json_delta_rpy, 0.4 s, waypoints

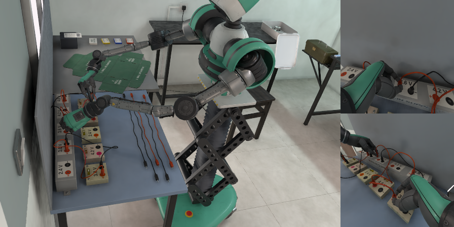R 592 -223 71, -21 56 -80, 94 35 0, 0, tips 15 36 124, 16 58 125, 6 45 63, -10 44 56, -22 42 50. L 713 32 107, 31 -52 -80, -86 -51 0, 1, tips 15 -35 124, 16 -58 125, 7 -44 66, -10 -42 59, -22 -40 53. Base. Camera 677 1140 972, -29 -76 -58, -95 28 12

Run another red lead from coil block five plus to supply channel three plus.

{"right": {"position": {"x": 0.4, "y": -2.5, "z": -2.6}, "rotation": {"roll": 0.5, "pitch": 0.0, "yaw": 0.0}, "grip": 0.00, "thumb": {"thumb_x": 1.3, "thumb_y": 11.2, "thumb_z": -3.8}, "index": {"index_x": 1.8, "index_y": -11.4, "index_z": -4.0}, "middle": {"middle_x": -0.1, "middle_y": -0.6, "middle_z": 0.6}, "ring": {"ring_x": -0.1, "ring_y": 0.2, "ring_z": -0.2}, "little": {"little_x": 0.4, "little_y": 0.0, "little_z": 0.0}}, "left": {"position": {"x": 0.9, "y": -1.2, "z": -3.1}, "rotation": {"roll": -2.0, "pitch": -1.0, "yaw": 0.0}, "grip": 0.00, "thumb": {"thumb_x": 0.8, "thumb_y": -4.3, "thumb_z": -1.1}, "index": {"index_x": 0.6, "index_y": 5.0, "index_z": -1.4}, "middle": {"middle_x": 0.0, "middle_y": 0.0, "middle_z": -0.4}, "ring": {"ring_x": -0.1, "ring_y": -0.5, "ring_z": -0.6}, "little": {"little_x": 0.2, "little_y": 0.0, "little_z": 0.1}}, "base": {"forward": 0.0, "left": -0.1, "turn_left": 0.0}}
